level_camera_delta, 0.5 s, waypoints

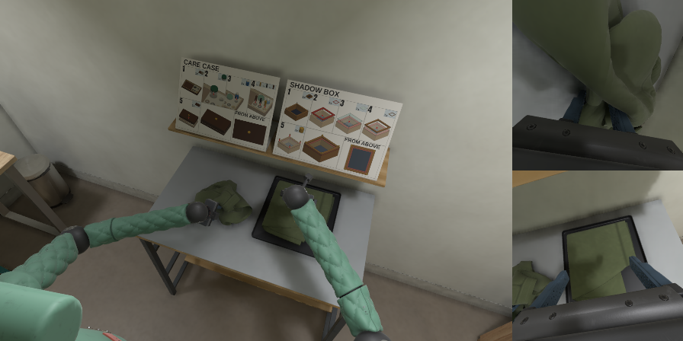R 183 1077 755, 19 81 56, 95 0 -32, 110. L -175 1273 809, 26 81 52, 37 -58 72, 42. Base. Camera 2101, 0 77 64, 100 -1 0

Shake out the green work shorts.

R500500500 L503506503475500512501 B500500500
